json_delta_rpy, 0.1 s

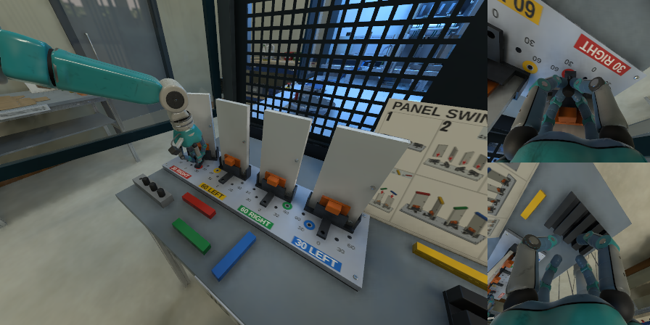R 345 -328 217, 0 0 -100, -98 21 0, 36, tips 0 -24 123, 25 0 123, 0 25 123, -25 0 123. L 499 377 56, 15 -1 -99, -89 44 -14, 11, tips 0 11 122, 11 0 122, 0 -12 122, -12 0 122. Base. Head 25 37. Camera 155 37 375, 73 34 -60, 42 -91 0

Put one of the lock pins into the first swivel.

{"left": {"position": {"x": 1.0, "y": -0.8, "z": 0.8}, "rotation": {"roll": 0.0, "pitch": 0.0, "yaw": 0.9}, "grip": 0.00}}
